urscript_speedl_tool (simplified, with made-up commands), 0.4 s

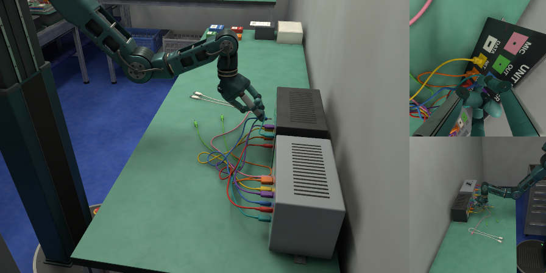R 160 534 913, 65 73 -22, 69 -69 -22, 19, tips 0 29 106, 7 4 153, -15 8 156. Base. Camera 1488, -1 56 83, 100 1 0

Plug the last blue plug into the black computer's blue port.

speedl(in_tool([0.002, 0.011, 0.005, -0.10, -0.19, 0.21]), a=5)
rq_move(247)
set_thumb([0.000, 0.000, 0.000])
set_index([0.000, 0.000, 0.000])
set_middle([0.000, 0.000, 0.000])
set_base([0.000, 0.000, 0.000])
